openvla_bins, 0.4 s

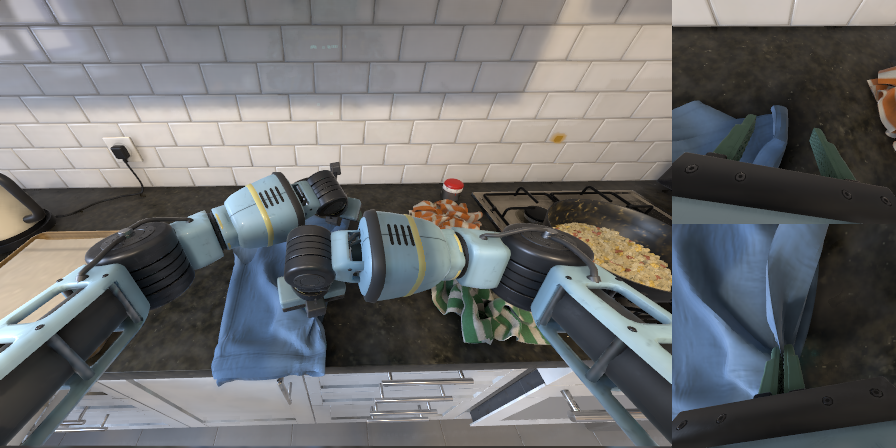R -49 172 513, -6 60 80, 96 -17 20, 3. L 25 -27 694, 23 16 96, 94 23 -26, 71. Base. Head 0 42. Camera 1413, 0 -74 -67

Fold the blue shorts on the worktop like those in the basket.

128 128 128 128 128 128 8 127 141 140 128 128 128 165 128 128 128 128 128
